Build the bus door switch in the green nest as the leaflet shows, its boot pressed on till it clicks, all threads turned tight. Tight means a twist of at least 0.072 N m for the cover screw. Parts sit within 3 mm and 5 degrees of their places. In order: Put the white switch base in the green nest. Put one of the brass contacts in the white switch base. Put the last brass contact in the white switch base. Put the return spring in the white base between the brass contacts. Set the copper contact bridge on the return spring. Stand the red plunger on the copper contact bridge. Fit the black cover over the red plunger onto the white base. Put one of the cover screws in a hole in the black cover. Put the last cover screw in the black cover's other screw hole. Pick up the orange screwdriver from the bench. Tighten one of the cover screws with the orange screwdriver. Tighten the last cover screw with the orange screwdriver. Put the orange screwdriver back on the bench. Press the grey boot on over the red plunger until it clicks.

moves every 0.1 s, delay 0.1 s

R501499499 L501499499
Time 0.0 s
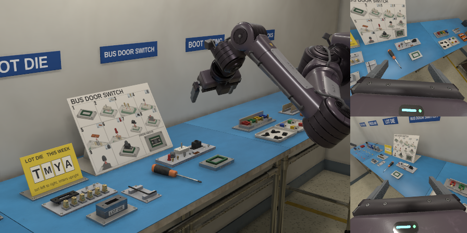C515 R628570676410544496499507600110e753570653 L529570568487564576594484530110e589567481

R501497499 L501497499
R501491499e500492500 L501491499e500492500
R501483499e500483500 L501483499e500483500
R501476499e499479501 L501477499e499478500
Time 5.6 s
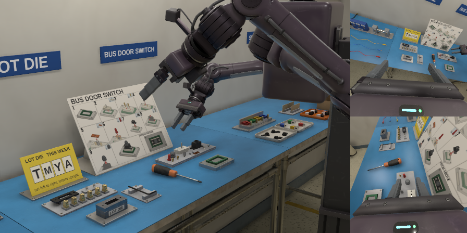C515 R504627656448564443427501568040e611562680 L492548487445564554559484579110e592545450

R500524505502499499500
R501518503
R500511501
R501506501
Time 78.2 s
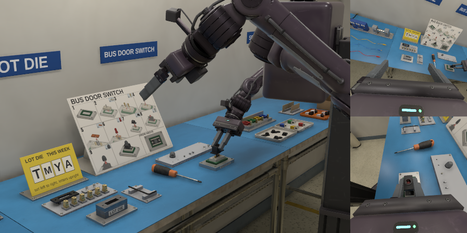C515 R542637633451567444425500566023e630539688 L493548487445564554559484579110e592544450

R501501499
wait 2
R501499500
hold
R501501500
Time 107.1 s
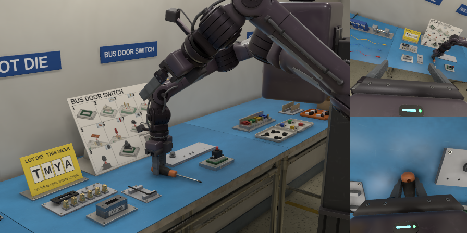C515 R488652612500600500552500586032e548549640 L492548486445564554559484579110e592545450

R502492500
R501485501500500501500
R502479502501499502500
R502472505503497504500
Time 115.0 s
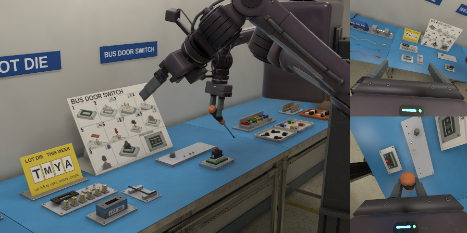C515 R542610661485598490443500582032e620524691 L493548486445564554559484579110e592544450

R501487499490500514500
R501488500490500515500
R501489501489500515500
R502491501489500515500
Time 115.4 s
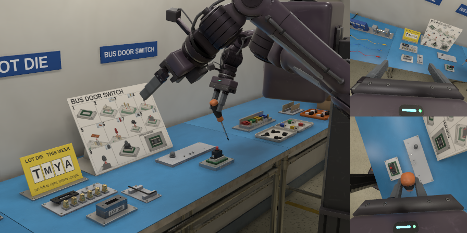C515 R542605661464590475443500582032e639524687 L493547487445564554559484579110e592544450

R503493501489500515500
R504496501489500516500
R504499502489500516500
R504501502489500514500
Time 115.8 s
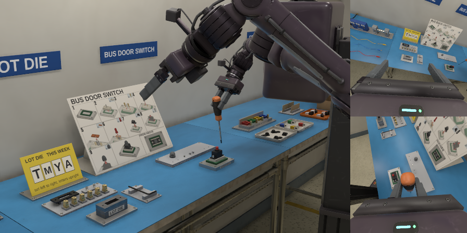C515 R543603662445574461443500582032e652524681 L493548487445564554559484579110e592544450

R503503501490500513500
R503505501492500512500
R503507501493500510500
R502509501494500508500
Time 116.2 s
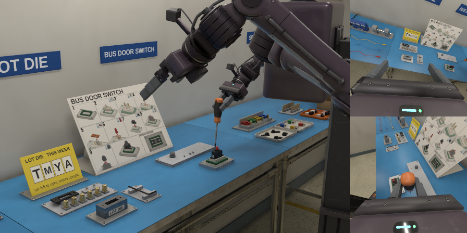C515 R544605662433557453443501582032e655523680 L493547487445564554559484579110e592544450

R502510500496500506500
R502509500
R501507499
R501507499500500500500
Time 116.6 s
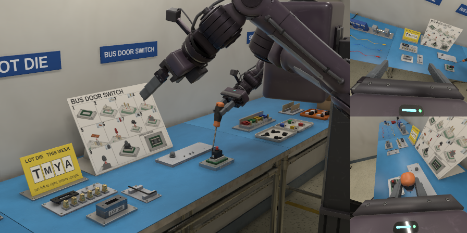C515 R545610663430552451443501582032e652524681 L493547487445564554559484579110e592544450

R501507499
R501506499
R501504500
R501503500
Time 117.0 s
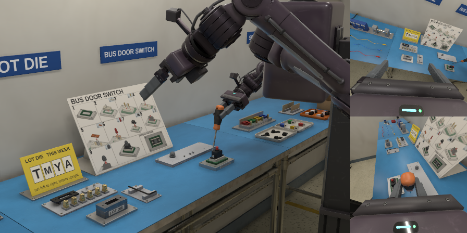C515 R545612662430552451443501582032e651525682 L493548487445564554559484579110e592544450

R501502499
R501501499
hold
hold
hold
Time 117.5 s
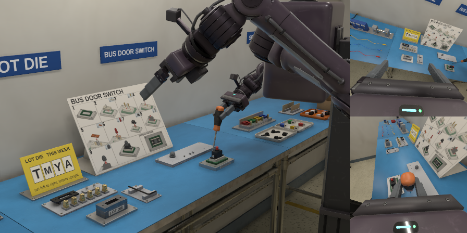C515 R545613662430552451443500582032e650525682 L493548487445564554559484579110e592544450

R501501500501500499500
R500501499502500497500
R500501499504500495500
R500501499505500493500
R500501500506500492500
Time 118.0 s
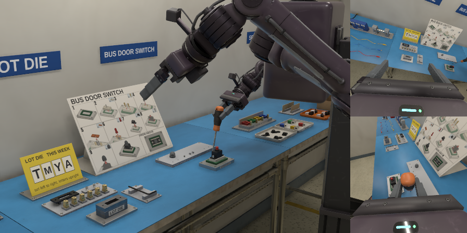C515 R545613662434558453443500582032e650525682 L493548486445564554559484579110e592544450

R500502499507500490500
R500502499508500489500
R499502499509500488500
R499502499509500486500
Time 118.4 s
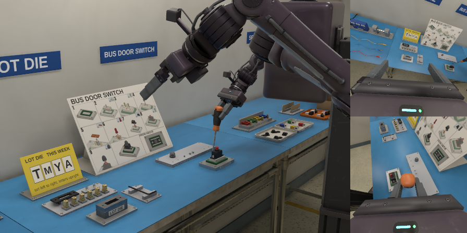C515 R544614662444573461442500582032e648525683 L493548486445564554559484579110e592544450

R499502499510500486500
R500502498510500486500
R500502499510500486500
R500502499509500486500e470498511
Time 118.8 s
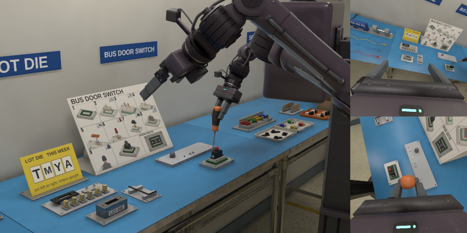C515 R544614661461588472443500582032e640526687 L493548486445564554559484579110e592544450

R500502499509500486500
R500502499510500486500
R500502499509500487500
R500502499508500488500e462495505
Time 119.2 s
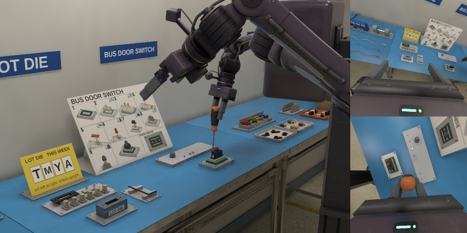C515 R543614661480597485443501582032e625525690 L493548486445564554559484579110e592544451

R500502499508500490500
R501502499507500491500
R501502500505500493500
R501502500504500495500
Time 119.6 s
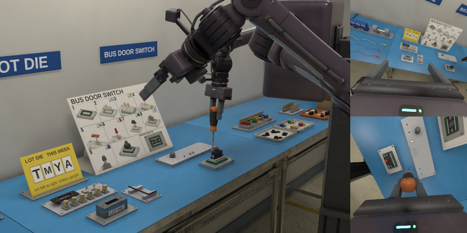C515 R542614661493600494442500582032e612523691 L492548486445564554559484579110e592544451

R502502500503500496500
R502502500502501497500
hold
R502502500500500499500
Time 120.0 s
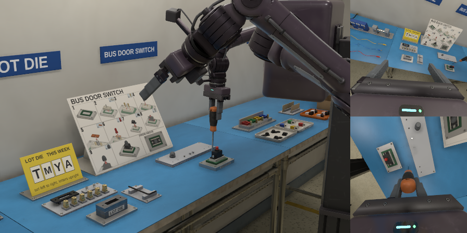C515 R542614661497600497443500582032e608522691 L493548486445564554559484579110e592544451

hold
hold
R501502500
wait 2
R501501500500500500490
R501500501
hold
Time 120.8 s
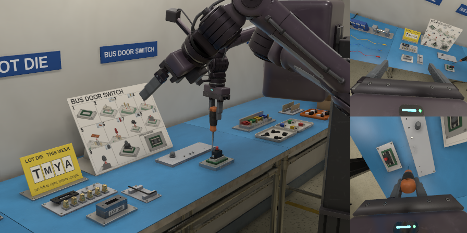C515 R543614661497600497443501582032e608522691 L493548486445564554559484579110e592544451

hold
hold
hold
hold
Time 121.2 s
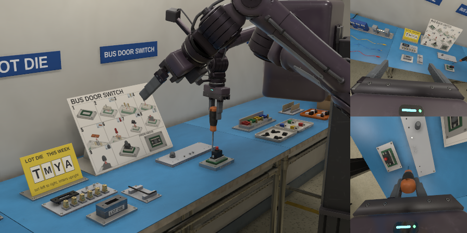C515 R543614661497600497443501582032e608522691 L493548486445564554559484579110e592544451

hold
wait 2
R501497500
R501493499
R502488496500495500500
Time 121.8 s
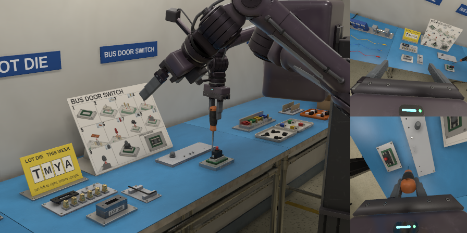C515 R542613661497600497443501582031e608522691 L493548487445564554559484579110e592544451

R503485491501489500500e496487499
R504482484501481500500e492481498
R505480477501474499500e487476496
R506481472501469499500e482473493
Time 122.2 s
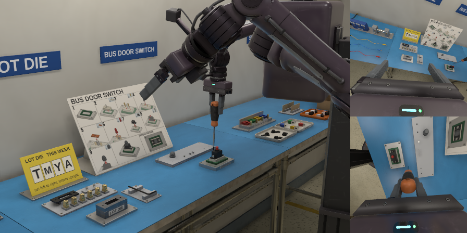C515 R544606655498600498423500563031e605514690 L493548487445564554559484579110e592545450

R506483471501467499500e482477493
R507486474501469499500
R507491478501474500500e487487494
R505497484501481500500e488485494
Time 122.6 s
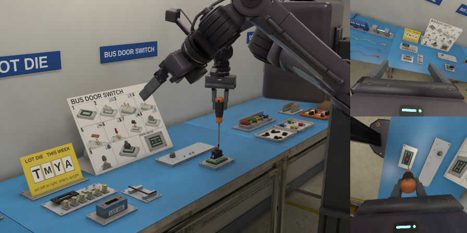C515 R546600643500600500402500522031e599506688 L492548486445564554559484579110e592545450

R504501490500488500500e491490495
R502504495500494500500e494498498
R501504499
R501504501
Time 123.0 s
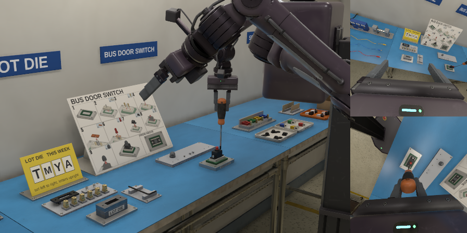C515 R546601640500600501401500510031e596504686 L493548486445564554559484579110e592545450

hold
R502501500
hold
hold
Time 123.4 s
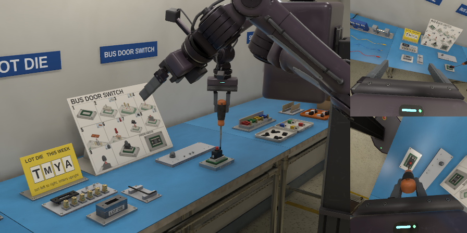C515 R546602640500600501401500511031e596505686 L493548486445564554559484579110e592545450

hold
R502500500
R503501500499500500500
R503502500
R502502500
hold
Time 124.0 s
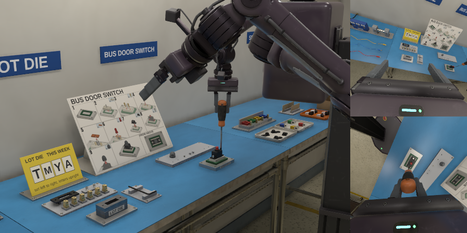C515 R547603640500600500401500511031e596505687 L493548486445564554559484579110e592545450

hold
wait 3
R501500501
R501501502
R501502501
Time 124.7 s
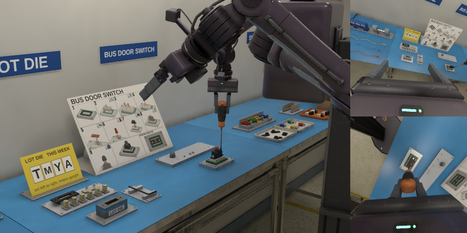C515 R547603640500600500401500511031e596505687 L493548486445564554559484579110e592545450

hold
R501501500
R501502501
R501503501
hold
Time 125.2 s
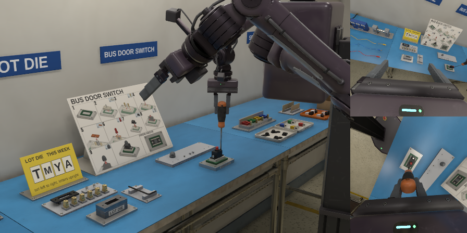C515 R546604640500600500401500511031e596506687 L493548486445564554559484579110e592545450

hold
R501500500
R502498500
hold
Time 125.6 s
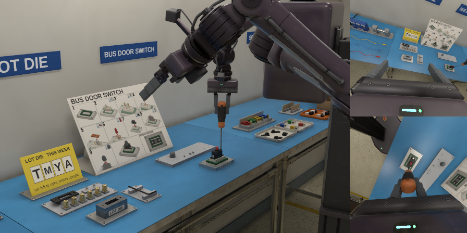C515 R546604640500600500401500511031e596506687 L492548486445564554559484579110e592545450

hold
hold
hold
R501499501
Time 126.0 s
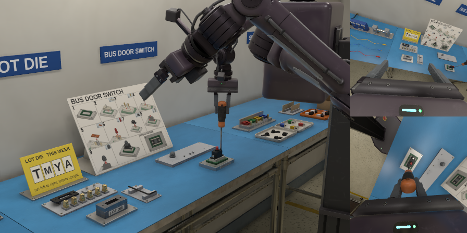C515 R547603640500600500401500511031e596505687 L493548486445564554559484579110e592545450

hold
hold
hold
hold
R501499500501500500500
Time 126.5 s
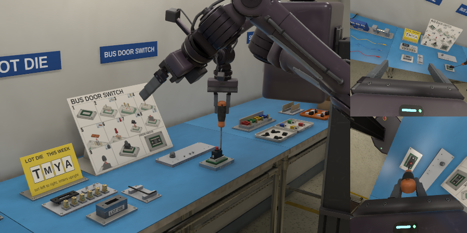C515 R546603640500600500401500511031e596505687 L493548486445564554559484579110e592545450

R501500501
R500501501
R501502500
hold
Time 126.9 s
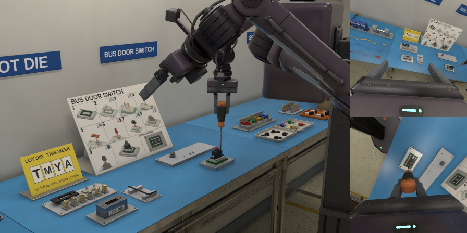C515 R546604641500600501401500511031e595506687 L493548486445564554559484579110e592545450

R502501500
R501501500
R501501500
hold
hold
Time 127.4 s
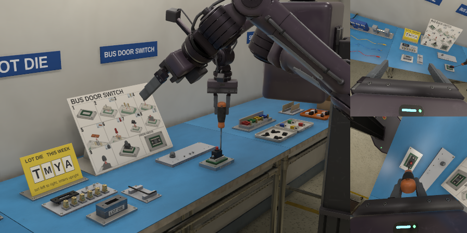C515 R546604640501600501401500511031e595506686 L493548486445564554559484579110e592545450

R502501501500523501500
R503501501500546501500
R504501500500554501500e503504502
R503501500500555501500
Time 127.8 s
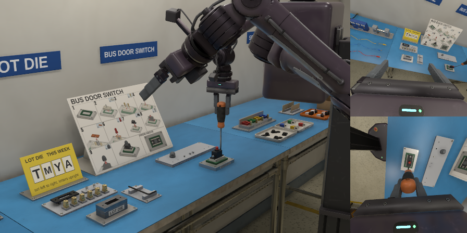C515 R547604640501600501420500560031e596507687 L493548486445564554559484579110e592545450

R503501500500555501500
R503500500500555501500
R502500499501554501500e499504501
R502501499501554501500
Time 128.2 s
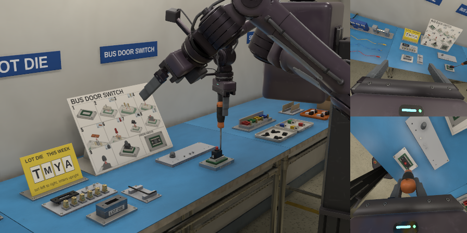C515 R548604640500600500491500600031e597510688 L493548486445564554559484579110e592544450

R502501499501555501500
R502501499501555501500e497503499
R502501499501554501500e495495497
R500501500501554500500e493494497
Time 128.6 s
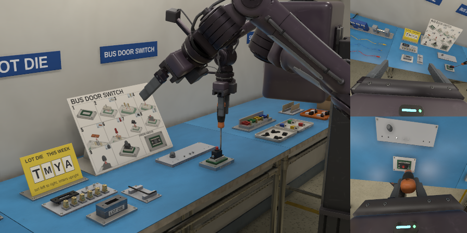C515 R548604638499600500567500575031e596510688 L493548486445564554559484579110e592545450

R500501501500555500500
R500501500501555500500e496501500
R500501501501555500500
R500501501501554500500e494500498
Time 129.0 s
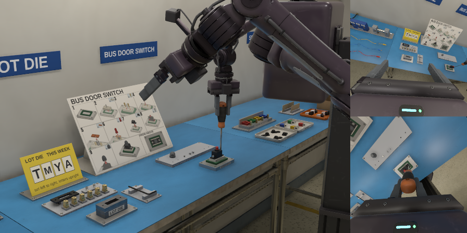C515 R547604638500600500600500501031e595511688 L493548486445564554559484579110e592545450

R500501501501554500500e495492498
R500501501501554500500
R501501503500555500500
R501501503500555500500e499503500
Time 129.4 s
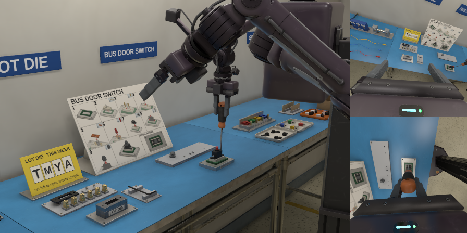C515 R546604638499600500569501427031e595511687 L492548486445564554559484579110e592545450

R501501503500554500500
R502501503500554500500e496496497
R502501503500555500500e498493498
R501501502500551499500
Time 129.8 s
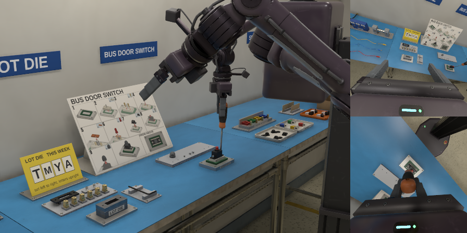C515 R545604639499600500493500400031e595509687 L493548486445564554559484579110e592544450

R501501502500531499500
R503501501500511500500
hold
hold
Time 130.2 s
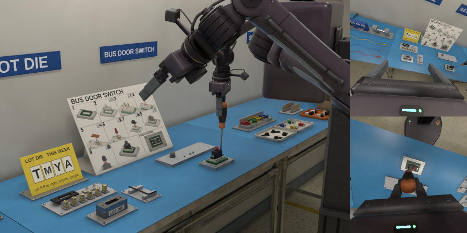C515 R545604640499600501465500406031e595510687 L492548486445564554559484579110e592545450

R502497500
R501494500500495499500
R500494500500475499500
R501497499500454500500e498494498
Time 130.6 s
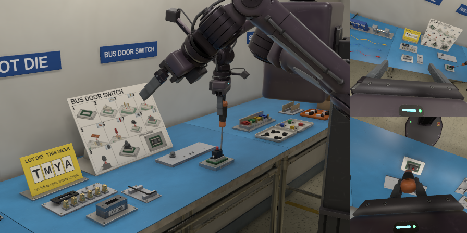C515 R545603639500600501481501402031e595509687 L493548486445564554559484579110e592545450

R502499498500445500500
R503499498500443500500e498493497
R504499499500442500500
R504499499500442500500
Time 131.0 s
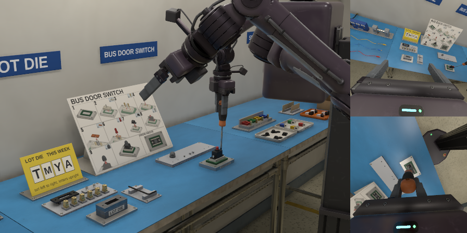C515 R546603639500600500561500421031e595507687 L493548486445564554559484579110e592545450

R504500498501443500500e497493498
R504500499501443500500e496491496
R502499501500442499500e499493498
R503499501500442499500
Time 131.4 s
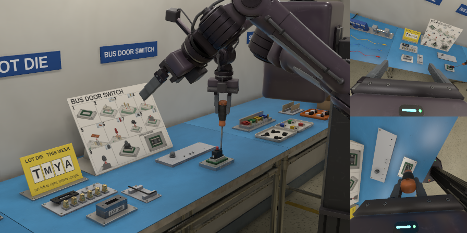C515 R547603638500600501600500496031e594504686 L493548486445564554559484579110e592545450

R504499502500442500500
R504500502500442500500e501494498
R503500502500443500500e500491497
R502499502500443500500
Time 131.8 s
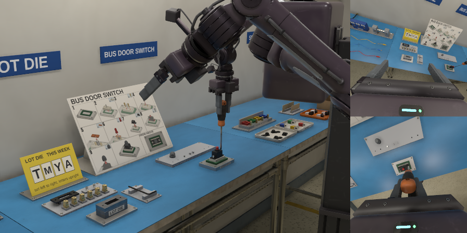C515 R548603639500600501567499574031e595501685 L493548486445564554559484579110e592544450

R502499503500442500500
R501499502500442499500
R502499503500442500500e501502500
R500499503500442500500
